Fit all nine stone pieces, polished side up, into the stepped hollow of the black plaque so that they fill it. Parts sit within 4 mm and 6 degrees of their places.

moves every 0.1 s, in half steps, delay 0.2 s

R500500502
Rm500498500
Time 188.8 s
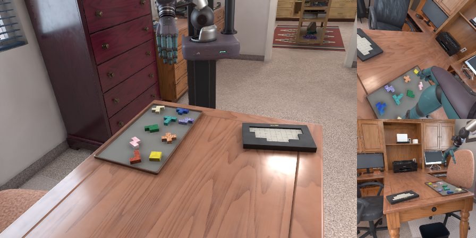C530 R490570490500600500501500400096t515488623i521606624m504606625r487607622l472604602e490475595

Ri498500500m500481499r500489501l500498501
Ri496500500m500456485r500458494l502476507
Ri495500500m502445462r502437467l506446496
Rm502460457r503450448l507439468
Ri498500500m502483470l505462455
Rm501496487l501489465
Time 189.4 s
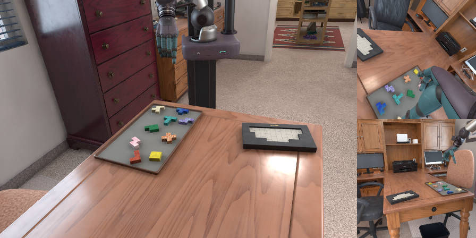C530 R490570490500600500501500400072t515488623i516604624m506545585r490540580l478541586e490475595

Rm500499494l500501487
Rt500501500i500499500m500500495r500501495l500502494
R496498496500486500500t500512501i500489501
R487498489500464500500t500515501i500487501
R477498482500444500500t500508501i500492501
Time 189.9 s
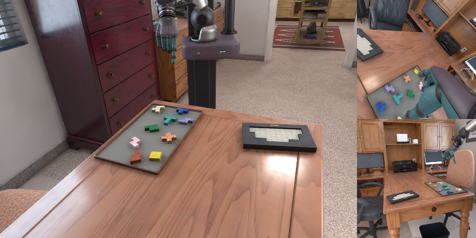C530 R490570490500600500502500400066t515491624i515601625m506544575r490540567l478539561e490475595

R468500476500434500500t500502500
R464500471500428500500t500502500i500498500
R460502469500426500500
R460502467500426498500
R458502467498426498500
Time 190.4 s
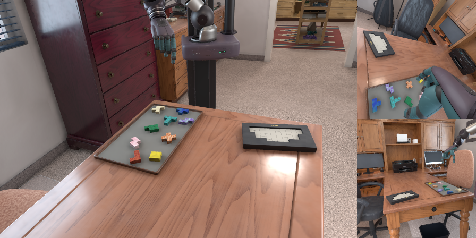C530 R485570486499600500541501409050t515502624i516591625m506544574r490540566l479539560e464493593

R458502467498426498500
R458502467498424500500
R458502467500424500500
R458502467500426500500
R458502467500426500500e486572395
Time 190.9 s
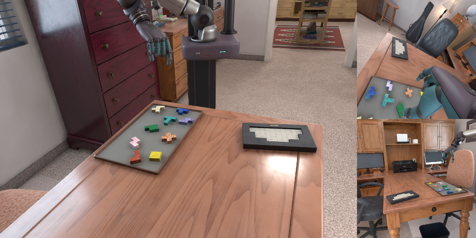C530 R477570479500600500580500440050t515502624i516591625m506544574r490540566l479539560e449513581

R460502469500426500500e498564390
R462500469500426500500e511556386
R464500471500426500500e523546383
R468498474500426502500e533538384
R472500476500424502500
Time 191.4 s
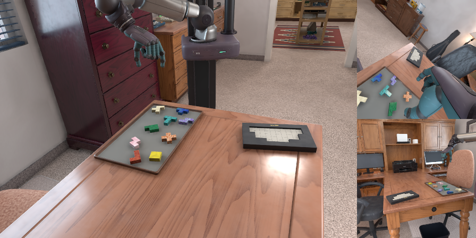C530 R468571471501600500599499489050t515502624i516591625m506544574r490540566l479539560e449525560

R479498482500438500500
R489498491502460500500
hold
R500498502
hold
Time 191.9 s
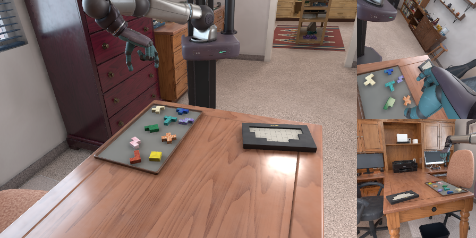C530 R465571468501600500598499520050t515502624i516591625m506544574r490540566l479539560e455530544

hold
hold
hold
hold
R502496502
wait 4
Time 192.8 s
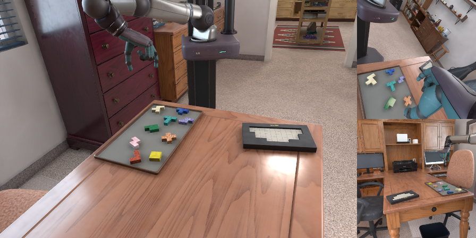C530 R465571468500600501598499521050t515502624i516591625m506544574r490540566l479539560e456529544

R502502504
R502510504e500510502
R502522504e500522502
R502534502e500538500
R502546502e500548500
R502558502e498556500
R502562502e498558500
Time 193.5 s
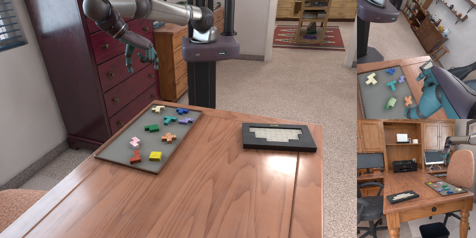C530 R464574468500600501598500521050t515502624i516591625m506544574r490540566l479539560e455534544

R502558502e500554500
R502554502e500554500
R502550502e500552500
R502546502e500550500
R502546502e500548500
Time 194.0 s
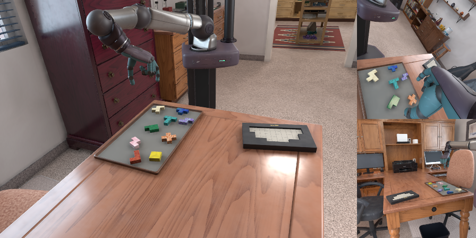C530 R464586468500600501598499521050t515502624i516591625m506544574r490540566l479539560e455544544

R502544502e502546500
R502546502e502548498
R502546502e502550498
R502548502e502552498
R502552502e500554500
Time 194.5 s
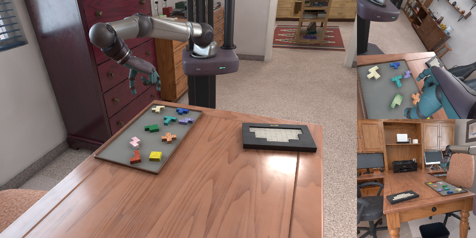C530 R464596468500600501598499521050t515502624i516591625m506544574r490540566l479539560e455553544

R502550502e500552500
R502550502e500552500
R502548502e502550500
R502550500e502554498
R502550500e502552498
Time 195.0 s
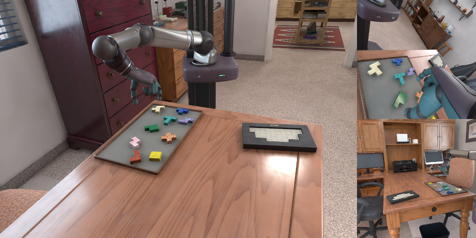C530 R464605469500600501598499521050t515502624i516591625m506544574r490540566l479539560e455563544

R502548500e502552498
R502550502e500552500
R502548502e500550500
R502546502e500548500
R502544502e500546500
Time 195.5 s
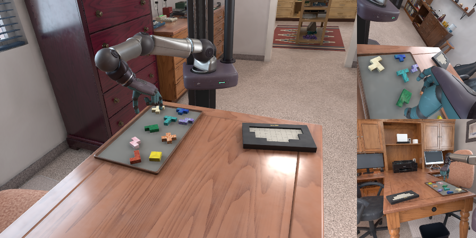C530 R465615468500600501598499521050t515502624i516591625m506544574r490540566l479539560e455573544

R502542502e500546500
R502542502e502544500
R502536502e504544498
R502526502e504536498
Re504524498
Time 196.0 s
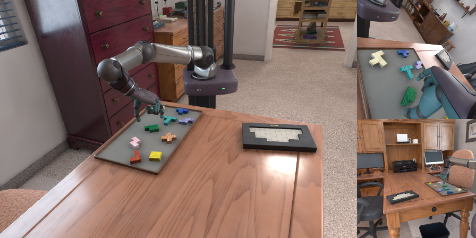C530 R465624468500600501598499521050t515502624i516591625m506544574r490540566l479539560e455582544

hold
hold
hold
hold
R500512500t500505500i500494500
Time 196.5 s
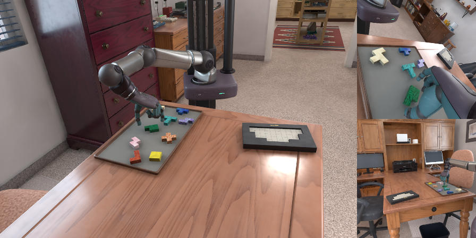C530 R465626468500600501598499521050t515502624i516591625m506544574r490540566l479539560e456584544

R500524500498500502500
R500530500t500505500i500494500
R502526502t500505500i500494500
R502516502i500494500
Rt500504500i500495500
Rt500504500i500495500
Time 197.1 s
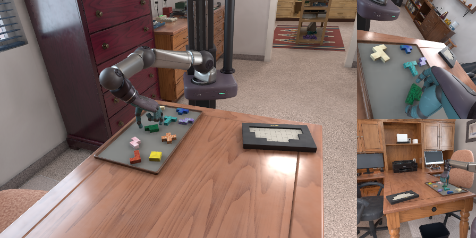C530 R464630468500600500598500521039t515509624i516582625m506544574r490540566l479539560e455586545

Ri500495500
Rt500504500i499500500
Ri500496500r500500499l500500499
Rt500508499i500491499m500500497r500500497l500500498
Rt501512499i502486498l501500497
Rm500500497r500500497
Rt501514499i502486498m500500497r500500497l501501497
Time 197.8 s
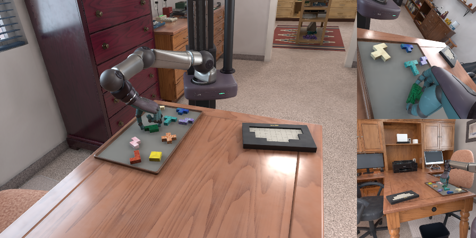C530 R464631468500600500598500521032t515513624i515577625m506544572r490540564l478540558e454586545

Rm500500497r500500497
Rt501514498m500500497r500500497l500500498
R502496502m500500497r500500497l500500498
R506484500500502500500
R516468499500508500500m500500497r500501497l500501498
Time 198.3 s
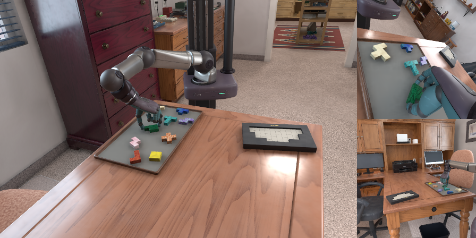C530 R464631468500600500598500521032t515514624i516577625m506544568r490540560l479540555e454586545

R541460493500524500500
R571462485500540500500m500501497l500501498
R602468478500554500500r499501499e491466541
R625472471498562500500e493462542
R641476468498564500500e499456536
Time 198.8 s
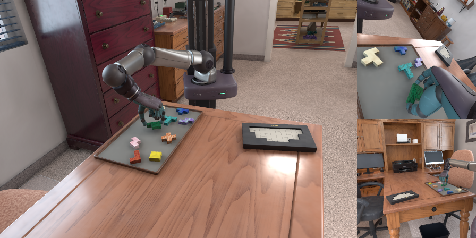C530 R473625466499600500600501505032t515514624i516577625m506545563r490541557l478542551e454581548

R647480467498564500500i500486498r500502499e508450531
R651484467498562498500
R651488467498562498500
R651490467498560498500
R651492467498560500500
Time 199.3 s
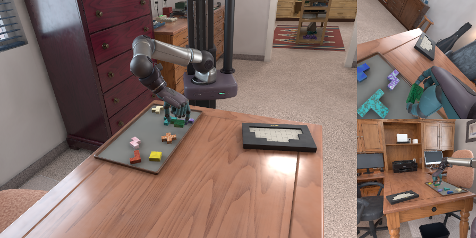C530 R497622461499600500595501468032t515514624i515577625m506545563r490543556l478542551e456572553

R653492467498558500500
R653494465498558500500e588412475
R651494465498558500500e605412468
R651496465496558500500e623412465
R649498465496558502500e641412464
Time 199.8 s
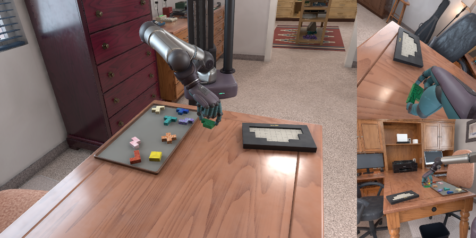C530 R526621455499600501576502435032t515514624i515577625m506545563r490543556l478542551e470556549

R651498467496558500500e657420464
R649496465498560500500e669432463
R651496465498560500500e673450463
R649496465496562502500e673468463
R649496465496562502500
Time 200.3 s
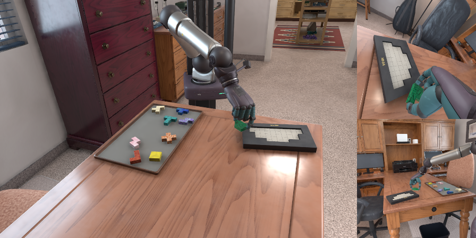C530 R554621448498600501546502411032t515514624i515577625m506545563r490543556l478542551e499541542

R643498467496564502500
R635500470498564502500t500513499i502486498
R618502473498562500500
R600506477498558500500
R569514485498544500500
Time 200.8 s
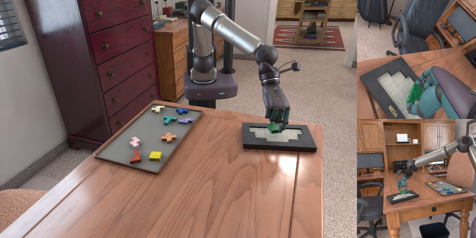C530 R581622442498600502506502400032t515514624i515577625m506545563r490543556l478542551e529542535

R541522493498528502500
R518520499
hold
R500504500498502500500
hold
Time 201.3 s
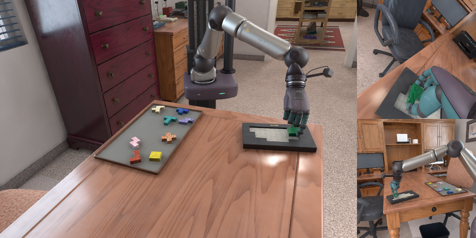C530 R593625440498600501483501402032t515513625i515577625m506545563r490543556l478542551e540547531

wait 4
R498496502
R496496502
hold
hold
hold
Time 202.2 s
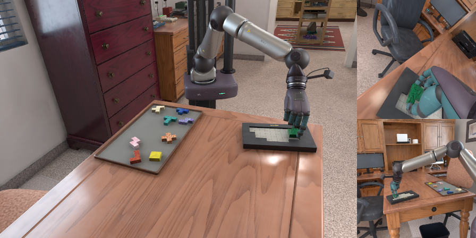C530 R593625439498600501482500402032t515513625i515577625m506545563r490543556l478542551e540547531

hold
R498500502
R498500502500502500500
R498504502
R500504502
R500506502
hold
R498504500
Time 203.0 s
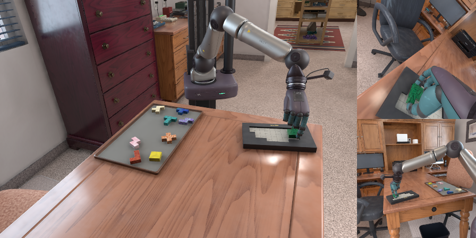C530 R593626439498600501481500402032t515513625i515577625m506545563r490543556l478542551e541547531

hold
R498500500
hold
hold
R500498500t500507499i501493499
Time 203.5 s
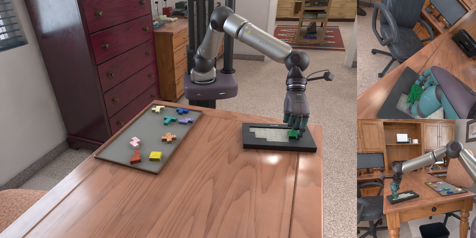C530 R593627439498600501481500402032t515513625i515577625m506545563r490543556l478542551e541547531

R500500500t500501500i500499500
Rt500498500i500502500
Rt500496500i500504500
Rt500496500i500504500
Ri500504500m500500501r500499501l500500501
Rt501500500m500499505r500498504
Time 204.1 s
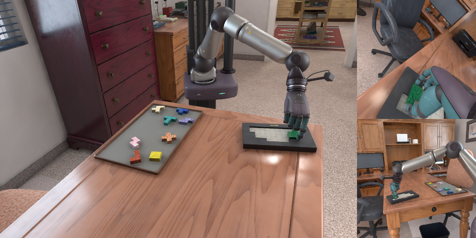C530 R593627439498600501481500402038t515510624i515581625m506545563r490543556l478542551e541548530

R498496502t500501500m500498507r500499503l501498505
R498484502m500499507r500499506l500499503
R498472502t500501500m500500506l501498505
R498468502r500500502l500499504
R498472502r500500502l501499504e490498499
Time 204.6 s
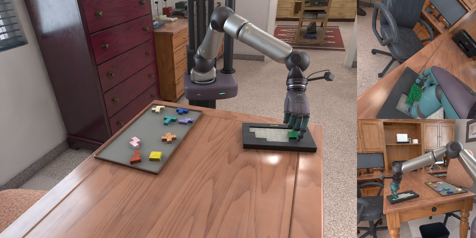C530 R593626439497600501481500402038t515510624i515583625m506543571r490541562l478540556e541547531

R498480502m500500501r500500502e490500497
R498488502m500500501e492502497
Rr500500502e498502498
Rr500499501
Rr500499501
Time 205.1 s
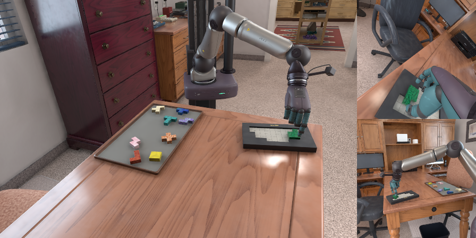C530 R593622439498600501481500402038t515510624i515583625m506543574r490540566l479539560e540547531

hold
R496498502t500494500i500507500
R482496501500496498500t500493500i500508500
R462494497500494498500
R434494495500492498500
R410496493500490500500
R386496491500488500500
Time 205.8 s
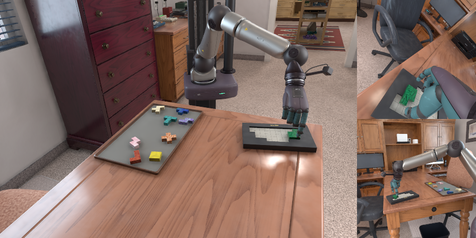C530 R589622438498600501484501401049t515503625i515591625m506543574r490540566l479539560e536545532

R368498490500486500500
R356496489500486498500
R348498489500486498500e410486521
R346498488498488498500e408492521
R346500488498488500500e408498519
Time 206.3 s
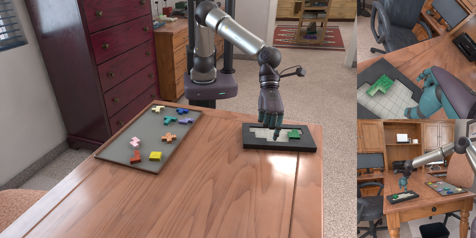C530 R565621436498600501492501400049t515503624i515591625m506543574r490540566l479539560e522541536

R347498486498488500500
R347498486500488500500
R347498486500488500500
R347500486500488498500
R346500488500486498500
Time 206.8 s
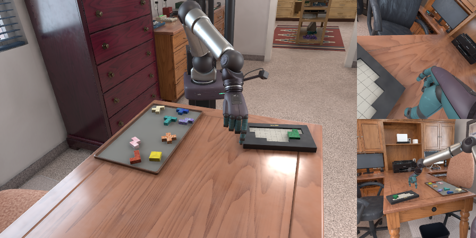C530 R536622432498600501500501400049t515503624i515591625m506543574r490540566l479539560e505542539

R346500488500486498500e401540511
R346500488500486500500e401546509
R346500488498488500500e403552507
R347502486498488500500
R346504488498488500500
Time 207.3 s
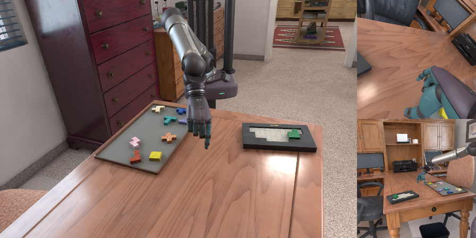C530 R507622429499600501509501400049t515503624i515591625m506543574r490540566l479539560e487549541

R347504486500486500500
R348504489500486500500
R354506489500486498500
R362508490500486498500
R378510491500488500500
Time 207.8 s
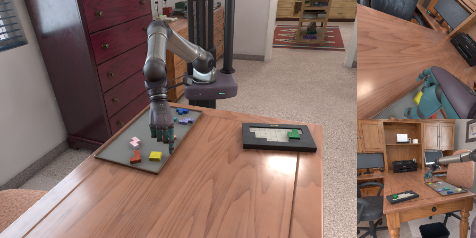C530 R478623426499600500518501402049t515503624i515591625m506543574r490540566l479539560e472561540

R396510492500488500500
R420514494498490500500
R444514496498492500500
R468512498
hold
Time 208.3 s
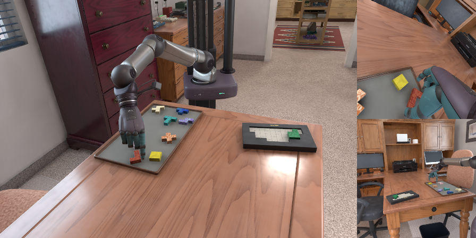C530 R458625424500600500525500403049t515503624i515591625m506543574r490540566l479539560e467573536

hold
R500498502
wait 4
R504498502
hold
hold
hold
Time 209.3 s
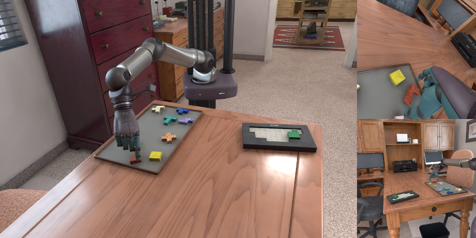C530 R457626423500600500526500403049t515503624i515591625m506543574r490540566l479539560e467575535

R502508502t500505500i500495500e494512500
R502518502
R500524502i500495500
R500522502t500504500i500495500
R500514502t500504500i500495500
Rt500504500i500495500
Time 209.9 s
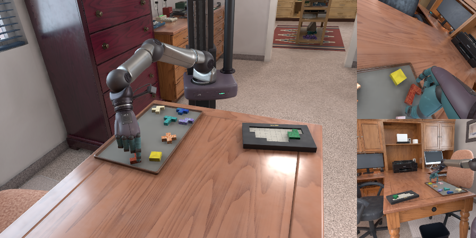C530 R457629423500600500526500403042t515507624i515585625m506543574r490540566l479539560e466576536

Rt500504500i500495500
R502500502t500504500i500495500
Ri500495500
Rt500501500i500498500
Rt501506499i501494499m500500499r500500499l500500499
Rt501512499i501489498m500500497r500500497l500500497
